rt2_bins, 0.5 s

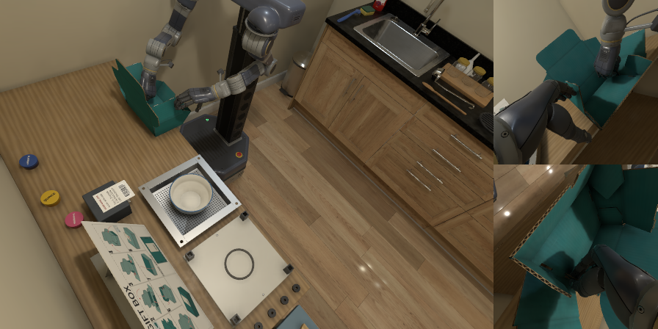R 449 -77 810, 47 -38 -79, 22 92 -31, 0, tips 12 34 124, 17 48 124, 5 50 123, -12 48 120, -28 90 109. L 341 136 893, 40 -20 -90, -81 39 -44, 87, tips 15 5 125, 20 -97 126, 4 -98 125, -13 -99 121, -28 -99 105. Base. Camera 866 847 1814, -49 -30 -82, -74 64 21

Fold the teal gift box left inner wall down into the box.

0 128 128 128 128 128 128 255 128 128 128 128 128 128 128 128 128 128 128 128 128 128 128 126 101 104 122 115 133 21 128 128 128 129 128 129 128 128 128 128 128 128 128 128 128 128 128 128
